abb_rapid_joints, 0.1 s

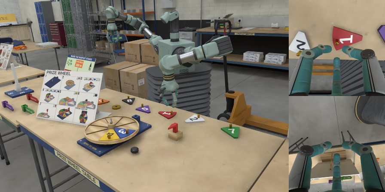R joints 159 61 -134 82 -124 149 52, 383 -487 1130, 0 0 -100, 15 99 0, 30, tips 0 -23 147, 20 12 147, -20 12 147. L joints 27 112 -34 129 -99 91 -30, 241 452 878, -10 -7 -99, 89 -46 -6, 29, tips 0 23 146, 20 -11 146, -19 -11 147. Torso joints 245. Base. Camera 711 1625 1404, -24 -90 -35, -96 28 -6
T_ROB_R: MoveAbsJ [158.7,60.7,-134.0,82.0,-124.4,148.8,52.5], vmax, fine, tool0;
T_ROB_R: g_MoveTo 30.3;
T_ROB_R: Set_thumb [0.0,-23.0,146.8];
T_ROB_R: Set_index [20.1,11.6,146.8];
T_ROB_R: Set_middle [-20.2,11.6,146.8];
T_ROB_L: MoveAbsJ [26.6,111.7,-34.4,129.3,-99.0,91.4,-29.7], vmax, fine, tool0;
T_ROB_L: g_MoveTo 29.4;
T_ROB_L: Set_thumb [0.0,22.7,146.0];
T_ROB_L: Set_index [20.1,-11.3,146.5];
T_ROB_L: Set_middle [-19.3,-11.4,146.5];
Set_torso [244.6];
Set_base [0.0,0.0,0.0];

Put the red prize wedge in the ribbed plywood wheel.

T_ROB_R: MoveAbsJ [158.7,60.7,-134.0,82.1,-124.4,148.8,52.5], vmax, fine, tool0;
T_ROB_R: g_MoveTo 30.5;
T_ROB_R: Set_thumb [0.0,-22.7,146.7];
T_ROB_R: Set_index [20.1,11.1,147.0];
T_ROB_R: Set_middle [-20.1,11.1,147.0];
T_ROB_L: MoveAbsJ [26.0,110.1,-37.4,129.8,-101.3,88.3,-27.4], vmax, fine, tool0;
T_ROB_L: g_MoveTo 29.5;
T_ROB_L: Set_thumb [0.0,21.9,146.2];
T_ROB_L: Set_index [20.2,-11.2,146.4];
T_ROB_L: Set_middle [-19.3,-11.4,146.1];
